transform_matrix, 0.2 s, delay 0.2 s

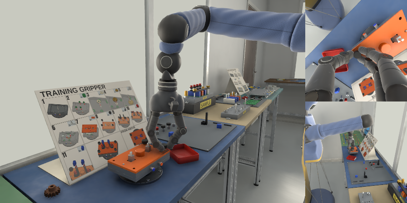R 540 105 77, 3 3 -100, 69 72 4, 10, tips 0 -17 176, 15 15 177, -15 15 179. Base. Camera 185 647 342, 59 -79 -19, -80 -60 -1
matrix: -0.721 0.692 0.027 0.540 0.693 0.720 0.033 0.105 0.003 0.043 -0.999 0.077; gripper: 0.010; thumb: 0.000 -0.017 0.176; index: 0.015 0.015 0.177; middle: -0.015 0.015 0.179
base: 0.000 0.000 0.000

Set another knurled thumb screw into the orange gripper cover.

matrix: -0.705 0.708 0.031 0.540 0.709 0.704 0.032 0.104 0.001 0.045 -0.999 0.078; gripper: 0.016; thumb: 0.000 -0.021 0.176; index: 0.015 0.019 0.178; middle: -0.015 0.019 0.179
